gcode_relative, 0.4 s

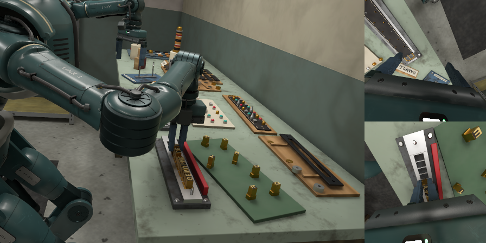R 421 -172 844, 0 0 -100, 100 1 0, 13. L 329 399 934, -1 0 -100, -70 71 0, 110. Base. Camera 237 -886 1201, 24 90 -36, 97 -20 14

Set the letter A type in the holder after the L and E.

T1 G91 G1 X0.8 Y-0.1 Z-2.6 A0.0 B0.0 C0.0 S8.3
